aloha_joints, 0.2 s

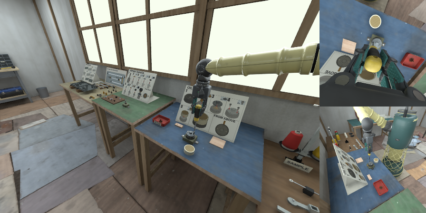R joints 137 35 49 97 -53 -78 78, 744 -186 222, -1 1 -100, 55 83 0, 31. Torso joints 494. Base. Camera 141 4 552, 89 4 -46, 5 -100 0
[2.396, 0.614, 0.856, 1.702, -0.930, -1.367, 1.361, 0.28, 0.494, 0.000, 0.000, 0.000]

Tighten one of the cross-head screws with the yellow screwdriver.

[2.451, 0.576, 0.766, 1.708, -0.875, -1.317, 1.794, 0.19, 0.492, 0.000, 0.000, 0.000]
